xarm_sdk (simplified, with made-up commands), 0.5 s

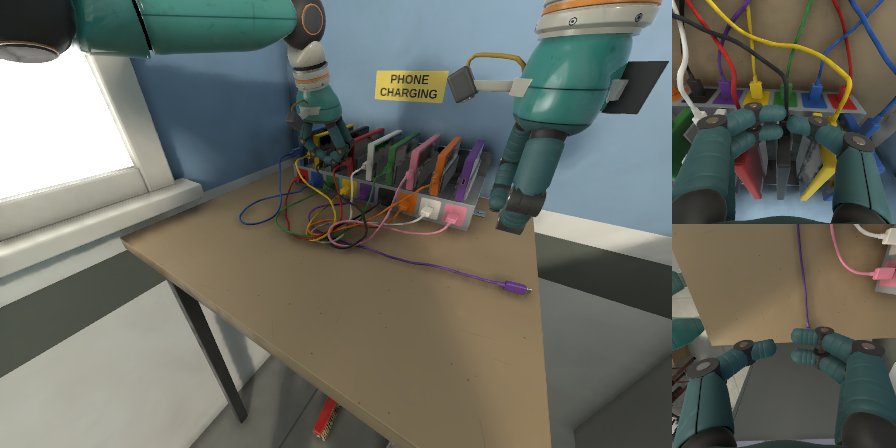R 453 -6 125, 0 0 -100, 100 -7 0, 14, tips 0 -16 129, 12 15 131, -12 15 131. L 630 303 88, 27 -3 -96, 8 100 0, 1, tips 0 11 130, 12 -6 130, -12 -8 131. Base. Head 29 32. Camera 185 43 252, 74 40 -53, 48 -88 0
right.set_servo_cartesian([453.4, -6.3, 124.7, 179.8, 0.1, 86.1])
right.set_gripper_position(96)
right.move_thumb(0.0, -16.4, 129.5)
right.move_index(11.5, 14.8, 130.6)
right.move_middle(-11.5, 14.9, 130.8)
left.set_servo_cartesian([629.9, 302.5, 87.7, -179.8, 15.6, 175.5])
left.set_gripper_position(7)
left.move_thumb(0.0, 11.0, 129.9)
left.move_index(11.5, -6.2, 129.9)
left.move_middle(-11.5, -8.1, 130.6)
base.move(0.0, 0.0, 0.0)
head.move(28.5, 32.2)

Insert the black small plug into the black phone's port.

right.set_servo_cartesian([443.3, -12.9, 129.7, 179.9, 0.1, 86.1])
right.set_gripper_position(94)
right.move_thumb(0.0, -15.9, 129.6)
right.move_index(11.5, 14.7, 130.6)
right.move_middle(-11.5, 14.6, 130.2)
left.set_servo_cartesian([631.3, 302.2, 87.7, -179.8, 15.9, 175.5])
left.set_gripper_position(0)
left.move_thumb(0.0, 1.0, 121.9)
left.move_index(11.5, -0.2, 125.9)
left.move_middle(-11.5, -1.1, 125.7)
base.move(0.3, 0.0, 0.0)
